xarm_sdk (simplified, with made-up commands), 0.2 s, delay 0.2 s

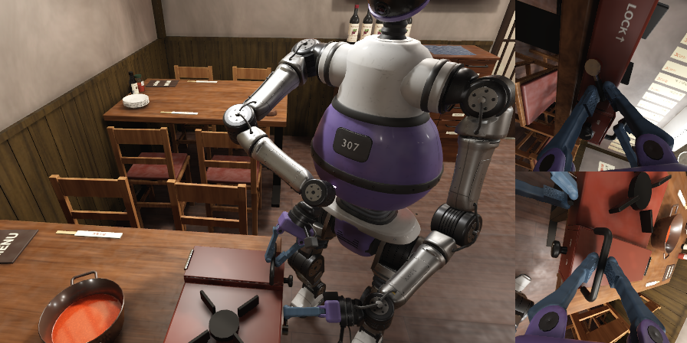R 498 7 127, 56 -18 -81, 53 -67 52, 10. L 545 105 47, 61 -77 -16, 51 22 83, 8. Camera 947 394 782, -59 -59 -55, -70 71 0
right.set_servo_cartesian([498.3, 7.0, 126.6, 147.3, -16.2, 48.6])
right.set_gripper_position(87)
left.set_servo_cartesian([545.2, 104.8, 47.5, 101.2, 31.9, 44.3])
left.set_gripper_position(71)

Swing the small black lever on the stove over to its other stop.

right.set_servo_cartesian([497.7, 7.7, 122.7, 147.6, -15.9, 48.7])
right.set_gripper_position(0)
left.set_servo_cartesian([552.8, 110.4, 56.6, 103.2, 47.2, 45.9])
left.set_gripper_position(0)
